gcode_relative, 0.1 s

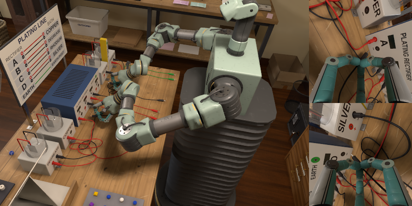R 591 -151 899, 67 -15 -73, -71 15 -69, 2, tips 0 -7 130, 8 3 133, -10 3 133. L 594 102 897, 66 17 -73, 71 17 68, 1, tips 0 6 130, 9 -4 133, -9 -4 133. Base. Camera 194 903 1829, 11 -71 -69, -98 -20 6

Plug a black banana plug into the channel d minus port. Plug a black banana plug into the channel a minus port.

T1 G91 G1 X6.7 Y2.3 Z-3.0 A-0.1 B-0.3 C1.8 S0.0
T2 G91 G1 X6.3 Y0.6 Z-3.5 A0.0 B-0.3 C-2.2 S0.0
